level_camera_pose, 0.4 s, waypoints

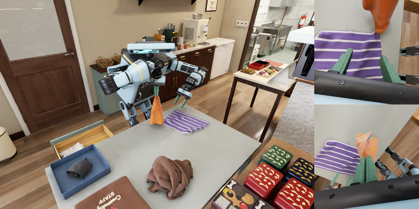R -2 534 1031, 0 100 1, -100 0 9, 2. L 173 704 1176, -47 79 -40, -65 0 76, 60. Base. Camera 1649, 0 51 86, 100 0 0
R499634508500600501400500509002 L543676544453579460435500576060 B500500500

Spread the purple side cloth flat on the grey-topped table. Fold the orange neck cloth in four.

R500632510500600501400500507003 L544676545451577458435500576060
